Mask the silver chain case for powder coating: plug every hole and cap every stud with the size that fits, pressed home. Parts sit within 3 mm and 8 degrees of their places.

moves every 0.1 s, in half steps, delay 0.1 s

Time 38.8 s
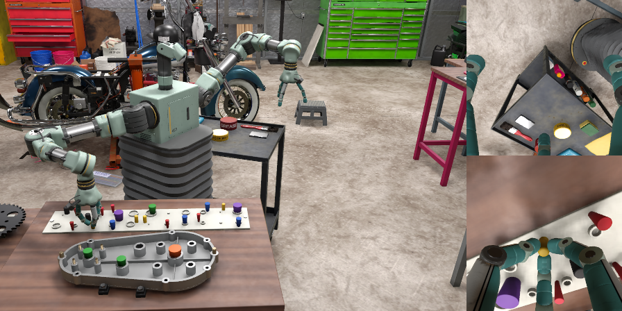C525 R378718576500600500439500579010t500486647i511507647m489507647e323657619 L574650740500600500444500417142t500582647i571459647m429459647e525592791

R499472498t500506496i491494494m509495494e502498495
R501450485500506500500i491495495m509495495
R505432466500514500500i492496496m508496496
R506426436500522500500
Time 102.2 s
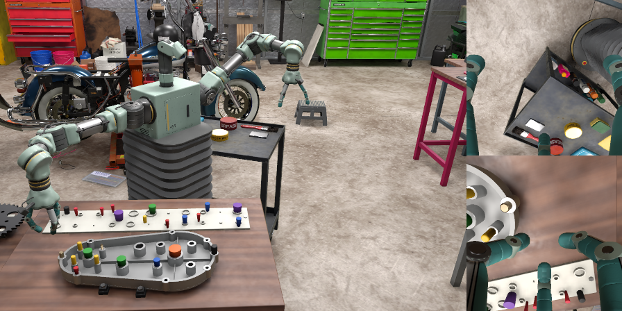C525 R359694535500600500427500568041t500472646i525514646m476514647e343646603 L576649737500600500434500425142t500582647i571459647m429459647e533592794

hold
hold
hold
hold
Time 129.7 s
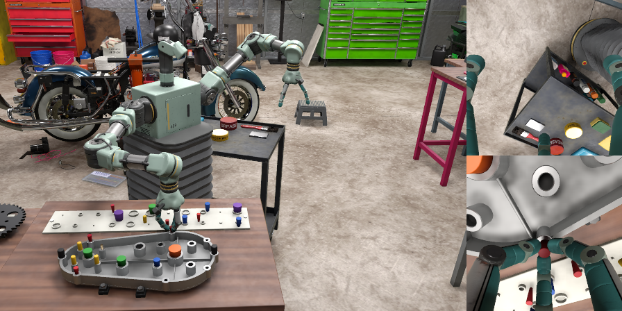C525 R455708557500600500437500578011t500486646i512507646m488506647e390651585 L576650737500600500434500425142t500582647i571459647m429459647e533592794

R493460511t500487500i511507500m489507500
R478460538t500483501i515509501m485509501
R459470568i513507501
R445484595
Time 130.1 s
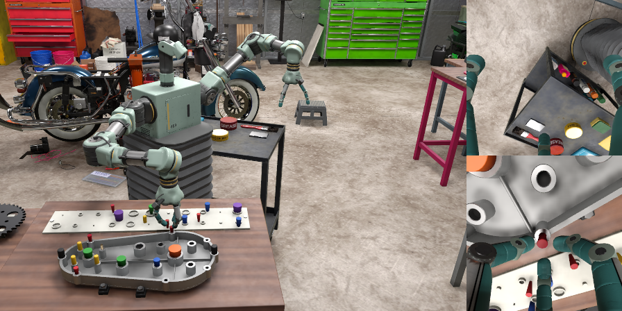C525 R454704558500600500437500578033t500475646i521512646m480512646e388649585 L577650737500600500434500425142t500582647i571459647m429459647e533592793

R437492606
R436498611
R436500611
R436506611
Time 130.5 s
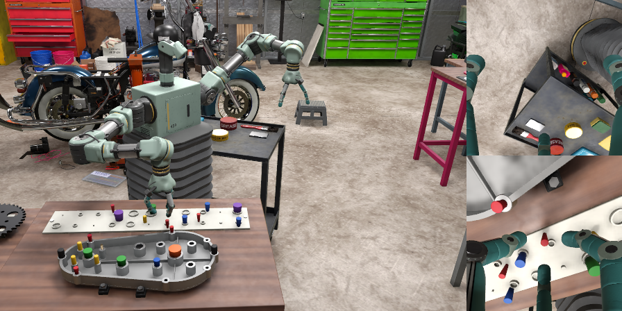C525 R444702575500600499437501578048t500468646i528516647m472516647e375649588 L576649737500600500434500425142t500582647i571459647m429459647e533592794

R440512608
R443520600
R451528586
R463534563
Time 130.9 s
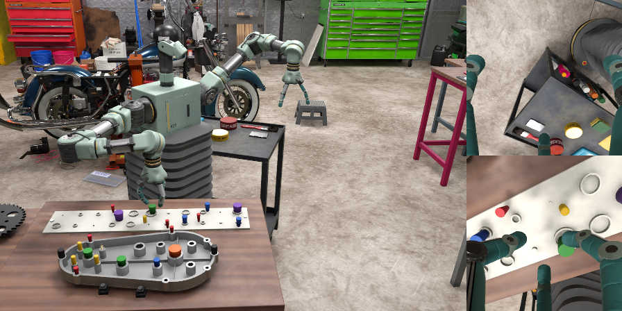C525 R434704594500600499437501578048t500468646i528516647m472516647e364650591 L576650737500600500434500425142t500582647i571459647m429459647e534592793

R476538539
R490526519
hold
R499502503
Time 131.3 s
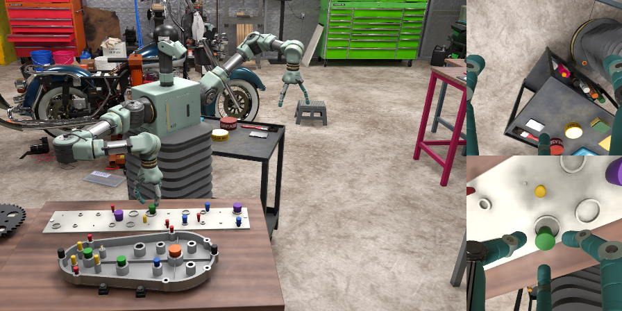C525 R429710602500600500437500578048t500468646i528516647m472516647e359652593 L576650737500600500434500425142t500582647i571459647m429459647e534592793

hold
hold
R496510501t500504500i496498500m504498500
R496524500m505497500
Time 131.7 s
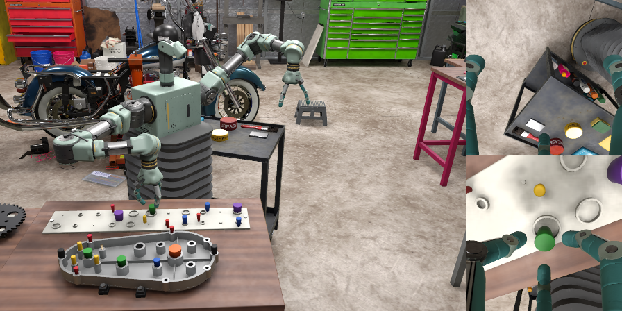C525 R429711603500600500437500578048t500468646i528516647m472516647e359652593 L576650737500600500434500425142t500582647i571459647m429459647e534592793

R496528500t500504500i496498500
R498524501t500504500i496498500m505497500
Rt500504500i496498500m505497500
R499506503t500504500i496498500m505497500
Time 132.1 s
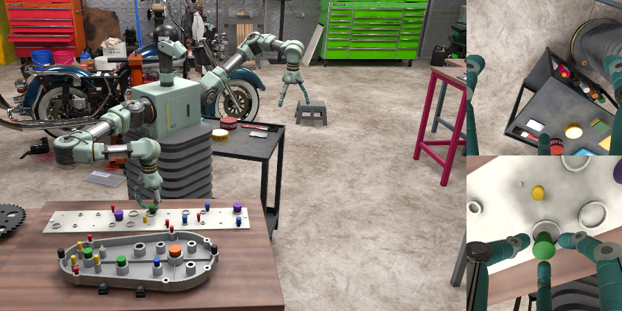C525 R429715602500600500437500578037t500473646i523513647m478513647e359653594 L576650737500600500434500425142t500582647i571459647m429459647e534592793

Rt500504500i496497500m505497500
R498496501t500504500i496497500m505497500
R498484501t500504500i496497500m505497500
R499468496t500504500i495498500m505497500
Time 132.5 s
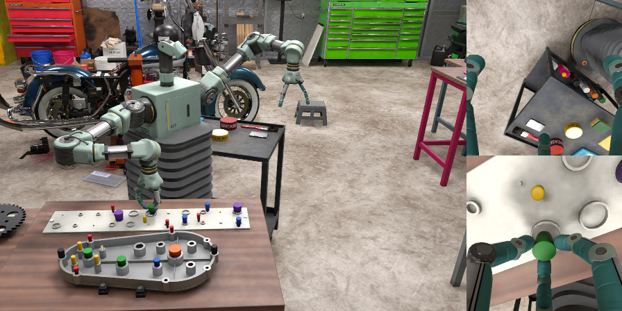C525 R429716602500600500437500578026t500478646i519511647m483510647e359654594 L576650737500600500434500425142t500582647i571459647m429459647e534592793

R499450475t500502499i496498498m504498498
R500438447t500505497i492496496m508496495
R500440413t500506497i491495495m509495494
R501450387i492495496
